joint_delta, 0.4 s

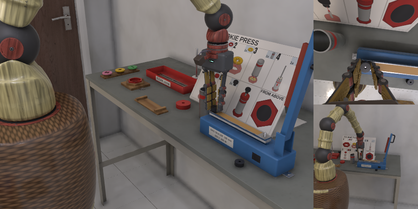R joints 13 20 33 88 0 39 -26, 594 -127 925, 0 -1 -100, 23 -97 1, 25. Torso joints 252. Base. Camera -62 -942 1385, 43 81 -40, 87 -49 -3

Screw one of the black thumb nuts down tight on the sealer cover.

R500496503503502496985487 B500500500
